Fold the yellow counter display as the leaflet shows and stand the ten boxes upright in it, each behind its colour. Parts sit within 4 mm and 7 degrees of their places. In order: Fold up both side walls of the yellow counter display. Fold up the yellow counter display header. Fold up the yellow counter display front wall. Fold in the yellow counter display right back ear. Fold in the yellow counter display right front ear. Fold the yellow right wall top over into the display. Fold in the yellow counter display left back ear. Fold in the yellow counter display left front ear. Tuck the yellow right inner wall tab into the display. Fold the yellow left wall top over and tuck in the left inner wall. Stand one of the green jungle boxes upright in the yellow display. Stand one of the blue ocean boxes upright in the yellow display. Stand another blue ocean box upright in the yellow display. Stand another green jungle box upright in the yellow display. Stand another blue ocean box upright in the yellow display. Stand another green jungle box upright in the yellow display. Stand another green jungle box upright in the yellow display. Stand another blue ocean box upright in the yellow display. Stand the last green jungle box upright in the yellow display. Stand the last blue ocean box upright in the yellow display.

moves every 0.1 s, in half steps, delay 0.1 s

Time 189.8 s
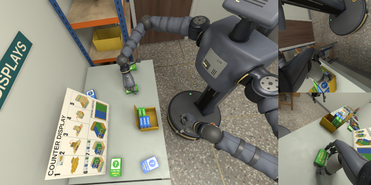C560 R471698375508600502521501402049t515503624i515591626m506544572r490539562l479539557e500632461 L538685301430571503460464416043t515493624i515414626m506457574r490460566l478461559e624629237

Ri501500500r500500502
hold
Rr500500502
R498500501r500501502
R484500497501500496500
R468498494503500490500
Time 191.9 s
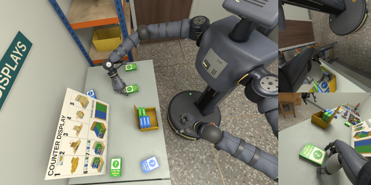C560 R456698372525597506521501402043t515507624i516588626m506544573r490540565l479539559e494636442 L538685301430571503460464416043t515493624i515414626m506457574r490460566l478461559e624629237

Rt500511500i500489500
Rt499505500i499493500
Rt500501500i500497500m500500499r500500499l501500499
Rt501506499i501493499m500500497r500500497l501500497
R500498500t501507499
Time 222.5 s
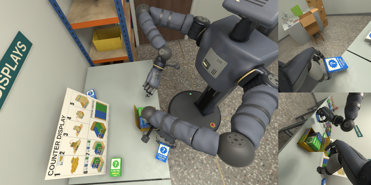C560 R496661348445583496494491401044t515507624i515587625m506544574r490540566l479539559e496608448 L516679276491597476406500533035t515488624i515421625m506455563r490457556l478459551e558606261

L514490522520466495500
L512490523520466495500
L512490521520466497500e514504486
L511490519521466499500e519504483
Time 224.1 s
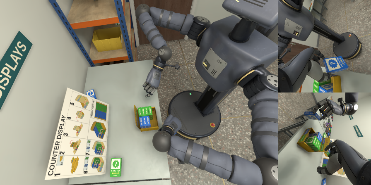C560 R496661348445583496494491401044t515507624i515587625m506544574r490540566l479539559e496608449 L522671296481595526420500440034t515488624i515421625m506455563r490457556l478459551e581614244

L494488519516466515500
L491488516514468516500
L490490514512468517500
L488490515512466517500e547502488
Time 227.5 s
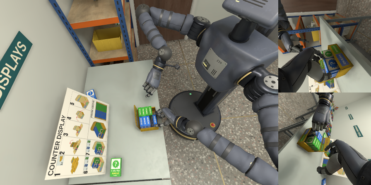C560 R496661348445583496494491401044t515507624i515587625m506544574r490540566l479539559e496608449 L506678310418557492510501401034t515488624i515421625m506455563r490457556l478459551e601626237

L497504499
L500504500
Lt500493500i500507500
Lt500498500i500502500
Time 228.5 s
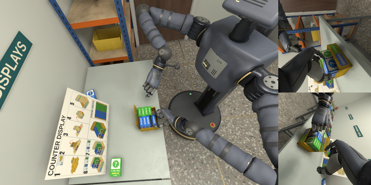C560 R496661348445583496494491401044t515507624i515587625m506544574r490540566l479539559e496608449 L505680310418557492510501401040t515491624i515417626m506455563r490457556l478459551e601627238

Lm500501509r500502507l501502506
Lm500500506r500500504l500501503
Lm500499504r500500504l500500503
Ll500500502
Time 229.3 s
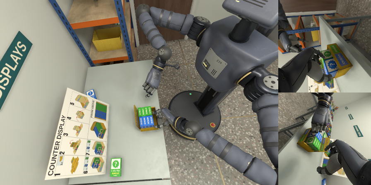C560 R495660348446584496493491401044t515507624i515587625m506544574r490540566l479539559e496608449 L505679309419558492510501401045t515494624i515412626m506457574r490459565l478460558e601627238

R459484515499506492500 L496464472501480491500r500501501
R459484515499506490500 L483468459502470489500
R474490509500504494500 L472478451504466486500l501501501
L464488447504466486500
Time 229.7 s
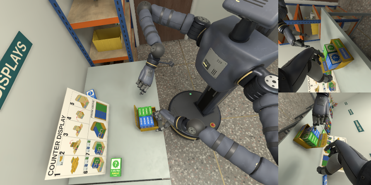C560 R487657351451587498488491401044t515507624i515587625m506544574r490540566l479539559e498607454 L504672302425563480527501404048t515496624i515410626m506457574r490460566l478460559e603624237

L462492446504466488500
L460494448506464487500e474492505
L459498451506464487500e467490508
L455500450507466489500
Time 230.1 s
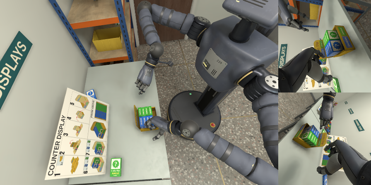C560 R487657351451587499488492401044t515507624i515587625m506544574r490540566l479539559e498607454 L496671290439571465551501414048t515496624i515410626m506457574r490460566l479461560e599623238

L453502451507466489500
L451504452509466490500
L450506454509466490500
R500500500 L447508457509466490500
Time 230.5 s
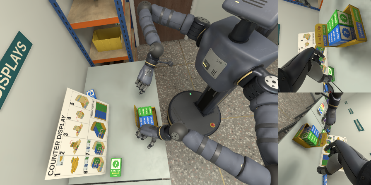C560 R487657351451587498488492401044t515507624i515587625m506544574r490540566l479539559e499607454 L486672279456578456571501429048t515496624i515410626m506457574r490460566l479461560e591622240

L444508461510466492500
L442512461510466492500
L440514464510464492500e444502526
L439516466511464494500e441504530
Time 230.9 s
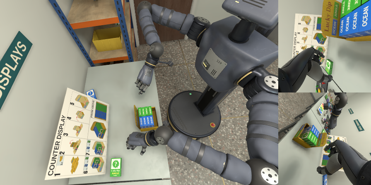C560 R487657351451587499488492401044t515507624i515587625m506544574r490540566l479539559e498607454 L475675271473584453586500450048t515496624i515410626m506457574r490460566l479461560e580623244

L437518472511466496500e440506534
L437520472511466496500e439508539
L437522473512466498500
L437524473514466497500
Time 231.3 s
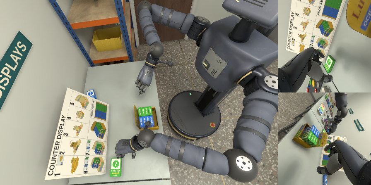C560 R487657351451587499488492401044t515507624i515587625m506544574r490540566l479539559e498607454 L464679265487589455596499470048t515496624i515410626m506457574r490460566l479461560e567624252

L437526473512466498500
L440530475511468500500
L455532482509476501500
L473530489506484500500
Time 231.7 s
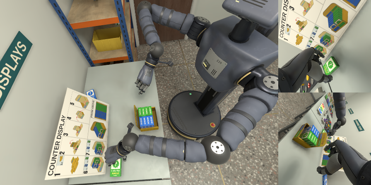C560 R487657351451587499488492401044t515507624i515587625m506544574r490540566l479539559e498607454 L450686259500593464600499497048t515496624i515410626m506457574r490460566l479461560e554628264

L487518494503492501500
hold
hold
hold
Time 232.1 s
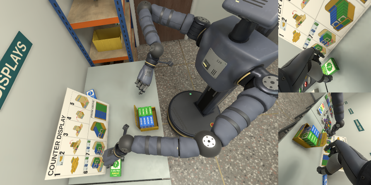C560 R487657351451587498488492401044t515507624i515587625m506544574r490540566l479539559e498607454 L447689258502594466600499503048t515496624i515410626m506457574r490460566l479461560e550631269

L499520498t500499500
L499538498501500502500t501494500i501504500m500500499r500500499l500499499
L500546500t500497500i500502500m500500501r499500500l500499500
L500538500t500497500i500502500m501500500
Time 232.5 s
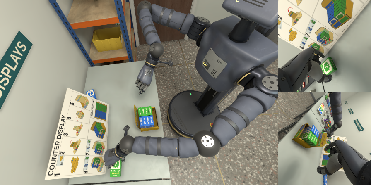C560 R487657351451587498488491401044t515507624i515587625m506544574r490540566l479539559e498607454 L447694258501594466600500503044t515493624i515412626m506456574r490460566l479461559e549634269

L501522502t500493500i500506500m500500498r500500498l500500499
Lt500501500i500501500m500500499r501500500l500501500
L500500500m500500501
Lt500498500i500503500r500500501
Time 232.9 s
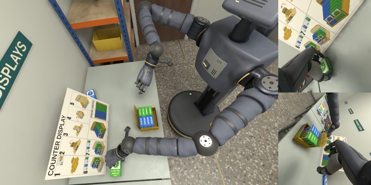C560 R487657351451587498488491401044t515507624i515587625m506544574r490540566l479539559e498607454 L447698258501594466600500503038t515489624i515416626m506456573r490460565l479461559e549636270

Lt500489500i500510500m500500501
hold
Lt500499500i500504500
Lt501498500m500500499r500500499
Lt501494499i501508499m500500497r500500497l501499498
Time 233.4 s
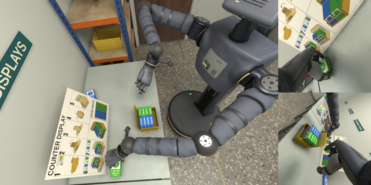C560 R487657351451587498488491401044t515507624i515587625m506544574r490540566l479539559e498607454 L447698258501594466600500503034t515487625i515419626m506457574r490460566l479461559e549637270

L502496499t500492499
L504484501498506501500t500490499i501509499m500500497r500500497l501499497
L508470504498512501500i501509499m500500497r500500497l501500497e515478478
L518466508500524500500m500500497e525476463
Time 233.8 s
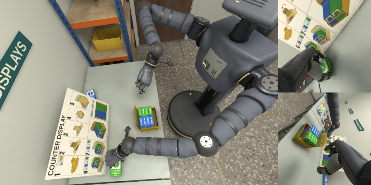C560 R487657351451587498488491401044t515507624i515587625m506544574r490540566l479539559e498607454 L447697258500594465600500501034t515487624i515420625m506456571r490460563l479460557e550636269

L525470510502534499500m500500497r500500497l500500498
L533482514502538499500
L535488515500540500500m500500497r500499497l500500498
L538496518500540500500
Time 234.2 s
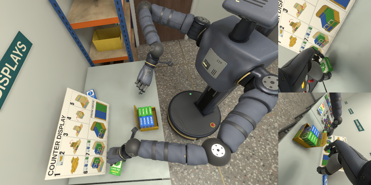C560 R487657351451587498488491401044t515507624i515587625m506544574r490540566l479539559e498607454 L451691260494594466598500483034t515487624i515420625m506456568r490460560l479460555e557632261

L540500518500540500500m500500497r500499498l500499498
L540502518502538499500
L540504516502538499500m500499498r499499498
L540504518500540500500
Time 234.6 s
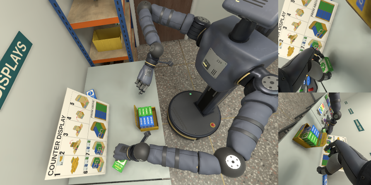C560 R487657351451587498488491401044t515507624i515587625m506544574r490540566l479539559e498607454 L460691264483594470588500452034t515487624i515420625m506456565r490459558l479460552e566634253

L540506518500540500500m500499498r499499499l500499499
L540504518500540500500e528506484
L542504517499540498500
L543502519499540498500r500498499
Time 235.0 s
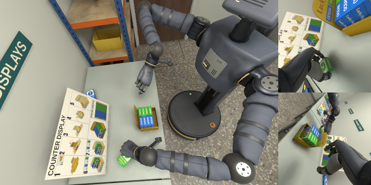C560 R487657351451587498488491401044t515507624i515587625m506544574r490540566l479539559e498607454 L468691268474594476570501428034t515487624i515420625m506455563r490458556l478459551e573636249

L543502519502540499500
L541500519502540499500
L542500517500538500500
L543500519500538500500
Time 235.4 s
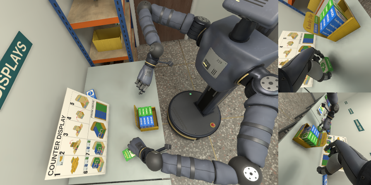C560 R487657351451587498488491401044t515507624i515587625m506544574r490540566l479539559e498607454 L477692273469594484546501411034t515487624i515420625m506455562r490457556l478458551e578638247

L543502519499540498500
L541508519499540498500
L538518518500538500500
L527526511500530500500e503508501
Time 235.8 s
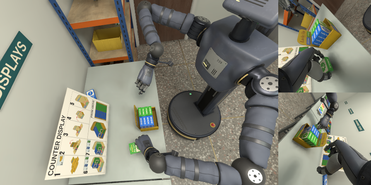C560 R487657351451587498488491401044t515507624i515587625m506544574r490540566l479539559e498607454 L485692276466594492522500402034t515487624i515420625m506455562r490457556l478458551e581641246

L517532507502520499500
L507522502
L503510501499502498500t500493500i500506500
Lt500497500i500502500
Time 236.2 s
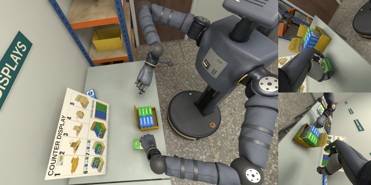C560 R487657351451587498488492401044t515507624i515587625m506544574r490540566l479539559e498607454 L490698279465594500503501400034t515487624i515420625m506455562r490457556l478458551e581643246

Lt500501500i500499500
Lt500502500i500498500
Lt500504500i500497500
Lt500504500i500496500
Lt500508500i500492500m500501505r500502504l501502502
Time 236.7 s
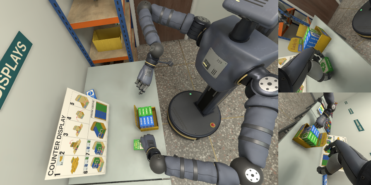C560 R487657351451587498488492401044t515507624i515587625m506544574r490540566l479539559e498607454 L490698279466594499503500400038t515489625i515417626m506455562r490457556l478458551e581643246

Lt500506500m500501506l501503503
Li500496500m500499507r500502507l501502506
Lm500500506r500500504l500500504
Lm500500505r500500503l500500503
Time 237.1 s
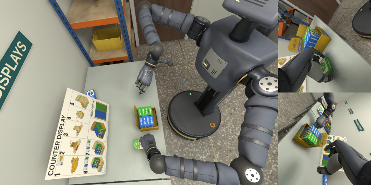C560 R487657351451587498488491401044t515507624i515587625m506544574r490540566l479539559e498607454 L490698279466594499503500400048t515496625i515410626m506456567r490459559l479461554e581643246

Lm500501504r500500502l500500502
L500500500r500500502
Lr500500502l501500502
hold
L500498500r500501501
L500490500502496499500r500501501
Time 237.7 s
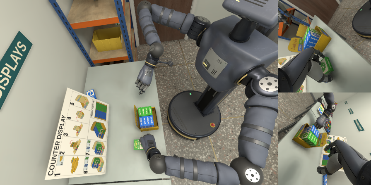C560 R487657351451587498488492401044t515507624i515587625m506544574r490540566l479539559e498607454 L490698279466594499503500400048t515497625i515410626m506456574r490459565l479461559e581643246

L498482501501488497500
L499480503501476491500
L499484503502468487500
L498488501502464487500
